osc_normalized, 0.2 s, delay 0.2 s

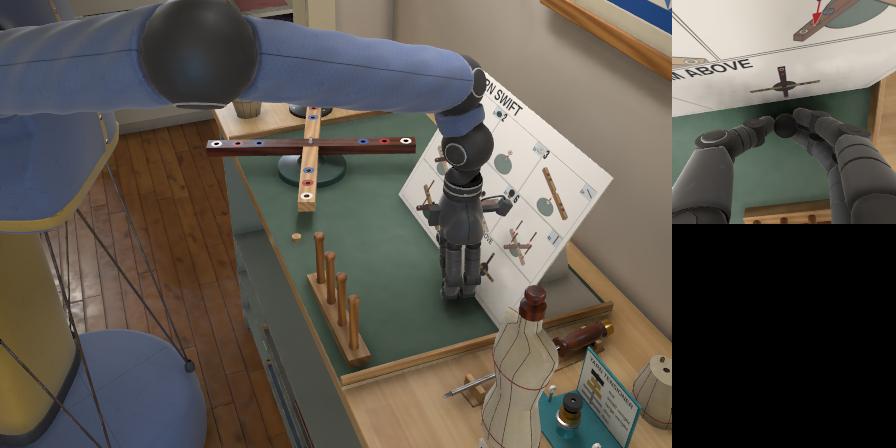R 864 -236 40, -1 -1 -100, 20 -98 0, 22, tips 0 -23 177, 15 21 179, -15 22 179. Camera 760 -1192 862, -8 80 -60, 100 8 -2

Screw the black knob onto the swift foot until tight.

[0.000, 0.000, 0.000, 0.000, 0.000, 0.000, 0.94, 0.000, 0.015, -0.002, 0.000, -0.012, -0.003, 0.000, -0.014, -0.003]
